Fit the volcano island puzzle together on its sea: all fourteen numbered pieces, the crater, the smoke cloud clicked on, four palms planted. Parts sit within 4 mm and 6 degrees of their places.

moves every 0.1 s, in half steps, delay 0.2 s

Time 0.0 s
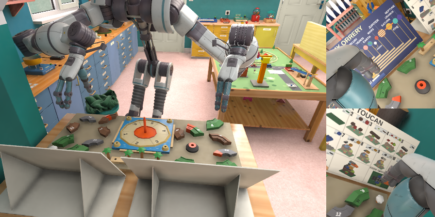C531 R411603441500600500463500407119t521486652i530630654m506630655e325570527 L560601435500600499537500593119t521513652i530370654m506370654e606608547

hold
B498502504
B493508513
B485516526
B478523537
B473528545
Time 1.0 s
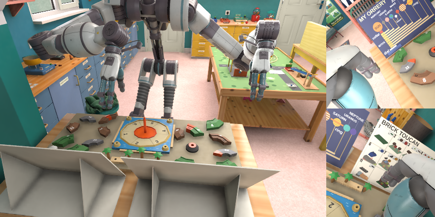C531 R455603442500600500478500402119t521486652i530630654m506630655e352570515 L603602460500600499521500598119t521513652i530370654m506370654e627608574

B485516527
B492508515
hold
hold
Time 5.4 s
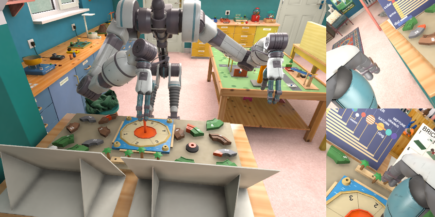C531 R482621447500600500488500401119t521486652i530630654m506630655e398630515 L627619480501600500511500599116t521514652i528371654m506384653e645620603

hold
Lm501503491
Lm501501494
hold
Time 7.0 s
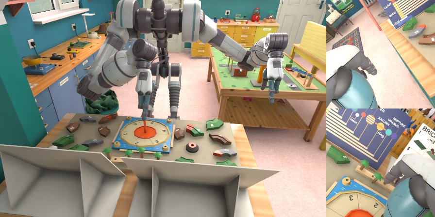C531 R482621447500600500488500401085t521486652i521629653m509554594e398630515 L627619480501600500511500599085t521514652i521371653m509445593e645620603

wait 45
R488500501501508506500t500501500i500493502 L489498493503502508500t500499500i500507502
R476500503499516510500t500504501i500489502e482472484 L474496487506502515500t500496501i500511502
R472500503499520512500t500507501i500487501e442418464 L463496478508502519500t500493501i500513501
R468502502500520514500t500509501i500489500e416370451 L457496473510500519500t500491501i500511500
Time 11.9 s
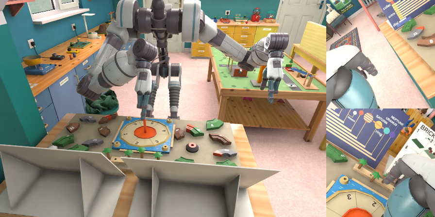C531 R480621447497600500485500401082t522487652i521625654m509554593e398629514 L625619479497600501512499599082t522513652i521375654m509445593e645620602

R462502502500522514500t500510501i500490500e420350451 L453496471510500519500t500490501i500510500
R456504503500524514500t500511500i500490500e435348457 L450498469510498517500t500490500i500510500
R452502503497528512500t500511500i500489500e450348463 L452498469509494513500t500489500i500511500
R450502502495530513500t500510500i500495500e462352470 L452498469509494511500t500489500i500511500
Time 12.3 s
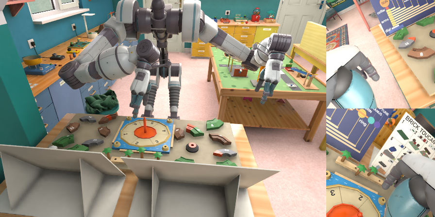C531 R473622448487599499469495405063t522498654i522609655m509554593e384606506 L615618473483598508513494599063t522502654i521391655m509445593e649616594

R448502502495530513500t500510500i500495500e481358474 L450500467509494511500t500490500i500505500
R437504499493536511500t500511500i500496500e484366484 L441500460509492511500t500490500i500505500
R417510497489546509500t500501500i500495500m500500499e485378494 L424502446513488509500t500490500i500504500
R409512494487548506500t500498500i500499500e482400504 L419504443515486506500t500499500i500504500m500500499
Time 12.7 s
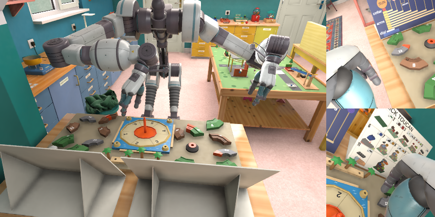C531 R461622448477597499450487414045t522512653i522600655m509554593e376575499 L604618467475596515509487599044t522488653i522402655m509445593e653610584

R425512492488540497500t500501500e483434510 L434504453510488503500t500502500i500501500
R447510492491528493500t500504500e481460514 L450502465506490501500t500499500e513450450
R457510495493522493500t500505500e479472514 L461504472504492500500t500495500e511444456
R459508494493522491500t500507499i501492499m500500499e480474516 L463504472504492500500e505460457
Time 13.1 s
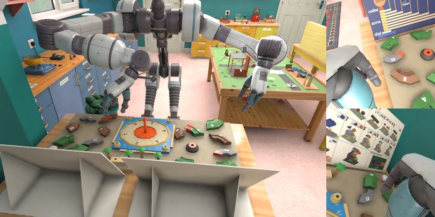C531 R444625447476597497426479436042t522514654i522598654m509554593e372554499 L588619456471593522501477597039t522484654i522405655m509445592e658596568

R457510493491524491500t500501500i500499500m499500500e480474516 L462504470504492500500t500493499i501508499m500500499e484514449
R449514490492526487500m500500501e476472521 L454506465504492500500t500499500i500501500m500500501e461566436
R442518486494530483500t499498500m500500501e469478528 L447508460504492498500i500498500e451570425
R440518485494532481500e461502532 L445510458506492495500
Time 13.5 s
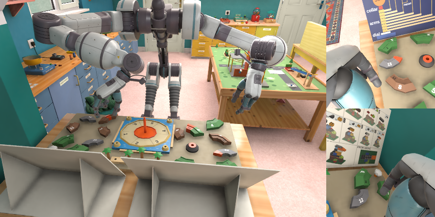C531 R435627445482598494415481450036t522519653i522595654m508554592e368548503 L580619450470592524495473596030t522477653i522409654m509445592e658590558

R434520485496536480500i500501500e460518535 L441508456505492493500
R419528481498546478500e456528539 L428514446505492491500
R405534476500558478500e458532539 L414518433505492487500
R395538475504568481500e469534530 L403526424502494486500
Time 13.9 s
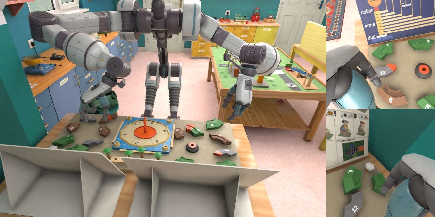C531 R422631442495600494403493475038t521518653i522597654m509554593e360547509 L568621441471592526488469594033t522479653i522405654m509445593e647603541

R391538476507572489500e484532516 L400528418500498484500
R401532481508568499500e500526500 L402534418494504485500
R418524485509562505500e511520489 L405538422488510483500
R441516491507546507500e516504484 L409544424480520484500
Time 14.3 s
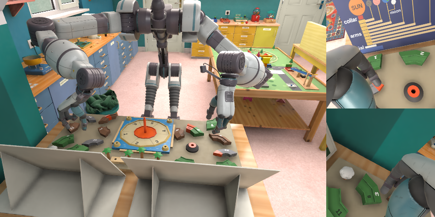C531 R399640437504600497403505525038t521518653i522598654m509554593e354554515 L548627425479594528482469593033t522479653i522405654m509445593e627612518

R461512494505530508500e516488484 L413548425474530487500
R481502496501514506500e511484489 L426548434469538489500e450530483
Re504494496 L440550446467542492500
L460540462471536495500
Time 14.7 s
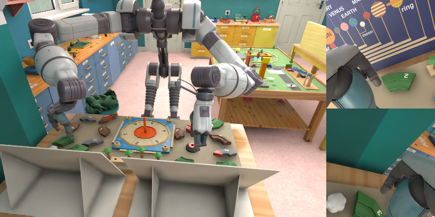C531 R387643435500600500416500554038t521518653i522598654m509554593e356556513 L529636408494598517496483598033t522479653i522405654m509445593e610614503

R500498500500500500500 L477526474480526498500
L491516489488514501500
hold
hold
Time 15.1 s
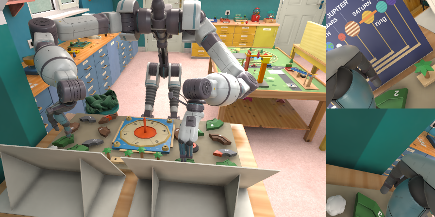C531 R387643436499600500416499554038t521518653i522598654m509554593e357555512 L521643399500600501519499598033t522479653i522405654m509445593e605619503

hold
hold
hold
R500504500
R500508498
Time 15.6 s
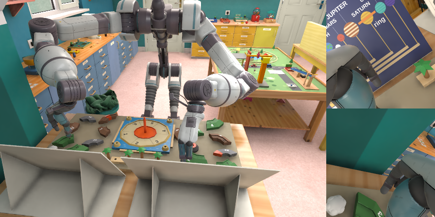C531 R387643435499600500416499554038t521518653i522598654m509554593e357555512 L521643399499600499519501598033t522479653i522405654m509445593e606620504

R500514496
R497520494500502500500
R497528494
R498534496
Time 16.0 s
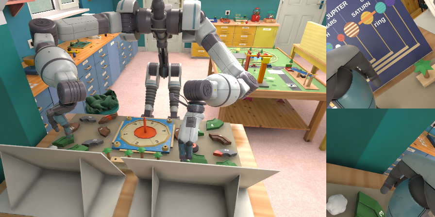C531 R387645435499600500416499554038t521518653i522598654m509554593e357556512 L522643399499600499519501598033t522479653i522405654m509445593e606620504

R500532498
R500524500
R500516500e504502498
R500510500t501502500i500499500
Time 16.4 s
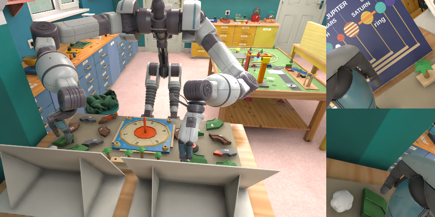C531 R387651434499600501416499555038t521518653i522598654m509554593e358559510 L522643399499600499519501598033t522479653i522405654m509445593e606620504

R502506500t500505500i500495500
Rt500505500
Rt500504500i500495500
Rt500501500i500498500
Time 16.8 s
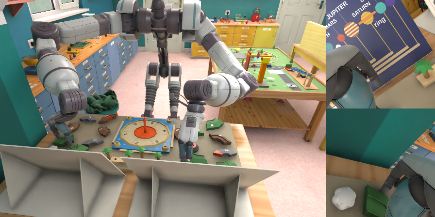C531 R387654434499600501416499555034t521521653i522595655m509554593e359560510 L522644399499600499519501598033t522479653i522405654m509445593e606620504

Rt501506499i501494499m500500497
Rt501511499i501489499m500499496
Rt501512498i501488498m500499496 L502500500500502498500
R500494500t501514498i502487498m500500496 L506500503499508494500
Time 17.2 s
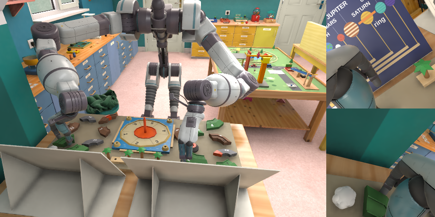C531 R387654434499600500416499555032t521522653i522594654m509554592e359560510 L522643399499600499519501598033t522479653i522405654m509445593e606620504

R504482500500496500500i502487498m500500496 L515500510497518488500
R526464501500478500500m500500496 L528498521492530479500
R555448502500454500500m500500496 L539498528489540471500
R587444504500428500500e502452498 L537498524489534475500
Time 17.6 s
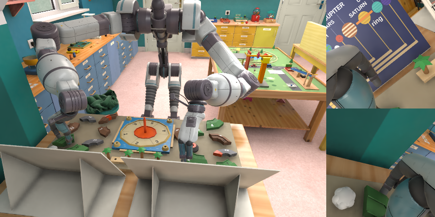C531 R387652434499600500416499554030t521523653i522592654m509554587e359559510 L523644400504600498526501597033t522479653i522405654m509445593e608618505

R609446506500410500500m500500496e500446500 L526500517492522483500
R617454505500402500500e502452500 L511502509497512492500
R617460505500400498500e502456502
R619462503500400498500m500501498e497460506 L500496498500500500500
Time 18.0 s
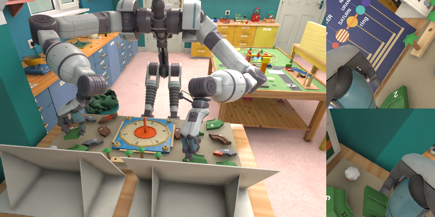C531 R407640435499600500400499498030t521523653i522592654m509554581e359548510 L531643405521597487549502587033t522479653i522405654m509445593e617614509

R619464507500400498500e497470506
R619466507500400496500e495470509
R619468505500398496500e491472511
R619466501500398496500e495478509
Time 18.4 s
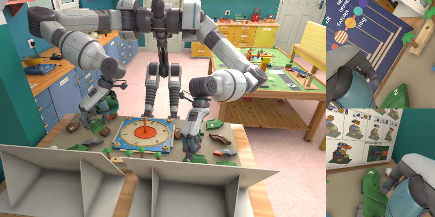C531 R430633435498600499422498438031t521523653i522592654m509555579e360542510 L531643405521597486549502587033t522479653i522405654m509445593e617613509

R617472503502400496500e498484504
R617484505502400496500e506486497
R619490503501400494500e515490488
R613502502501406494500e528492477 Le500500500
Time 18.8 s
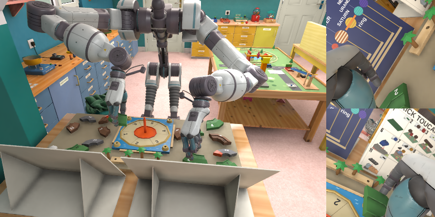C531 R456626437498600500485500401031t521523653i522592654m509555579e360536510 L531643405521597487549502587033t522479653i522405654m509445593e617613509

R602506499501412494500e545472469
R591530500502422496500e558480459 L500504500
R580544497502434496500e558498457
R570562498502442496500e557522455
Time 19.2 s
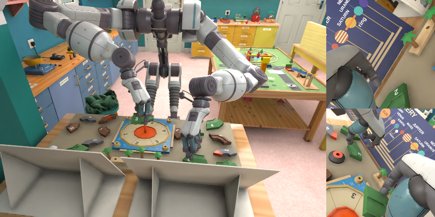C531 R480626438499600500553501415031t521523653i522592654m509555579e368532505 L531643405521597487549501587033t522479653i522405654m509445593e617613509

R550574496502456496500e546544461
R532580496502474496500e533554470
R514568498502488498500
R506542497500496498500
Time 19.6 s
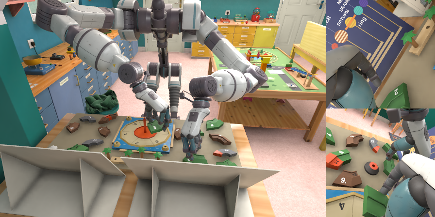C531 R495641438499600501585501448031t521523653i522592654m509555579e382538494 L531643405521597487549502587033t522479653i522405654m509445593e617614509

R502522500
R500508500
hold
hold
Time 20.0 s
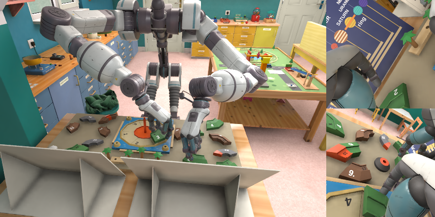C531 R497649438500600501587501451031t521523653i522592654m509555579e383542493 L531643405521597487549502587033t522479653i522405654m509445593e617613509

R498502502498500500500 L500508502
R496502502 L498520502498500500500
R494504503 L498536502
R494504503 L498546502498500498500
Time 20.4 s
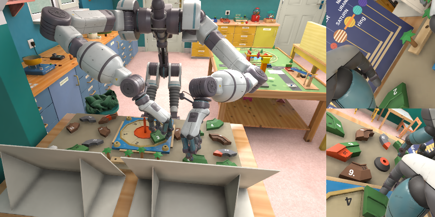C531 R496649438500600500587500451031t521523653i522592654m509555579e382542493 L531644405521597486549502587033t522479653i522405654m509445593e617613509

R496506502 L500542502
Rt501510499i501490499m500501500 L500528500t500497500i500501500
Rt500503500i500497500m500501500 L500514500t500494500i500504501
Rt500499500i500501500m500499500
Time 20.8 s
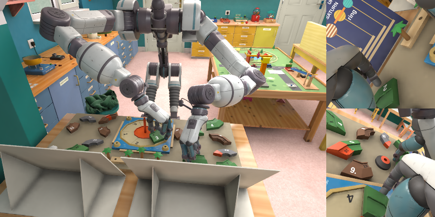C531 R495650438500600500587500451031t521523653i522592654m509555579e382543494 L531653405521597485549502587033t522479653i522405654m509445593e617617511

Rm500499500 Lt500495500i500505500
Rt500499500 Lt500499499i500503499
Ri500501500 Lt501495499i501507499m500500498
Rt500497500i500503500 Lt501489498i502511498m500501496
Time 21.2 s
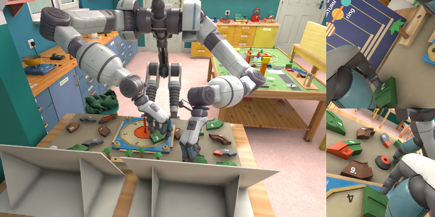C531 R495650438500600500587500451033t521521653i522594655m509555579e382543494 L531653405521597485549502587028t521475654i522409655m509445593e617617512

Rt500496500i500504500 Lt501486498i502513498
Rt500497500m500500502 Lt501486498m500500496
R500498500m500500507 Lt501486498m500500496
R500492500m500501509 Lm500500496
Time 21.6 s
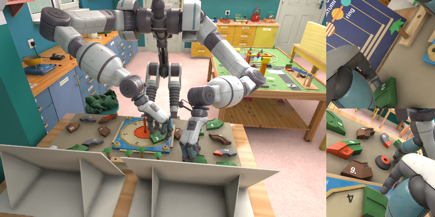C531 R495650438500600500587500451038t521518653i522597655m509555579e382543494 L531654405521597485549502587026t521474653i522411655m509446590e617617512

R500484500m500500508 Li501513498m500500496
R500466498m500500507 L500496500
R496446498t500502500i499499500m500499505e491464511 L498488500t502487498m500500496e502500500
R473422495496504502500t500503500i500497500e477446525 L477472509500496500500e490496485
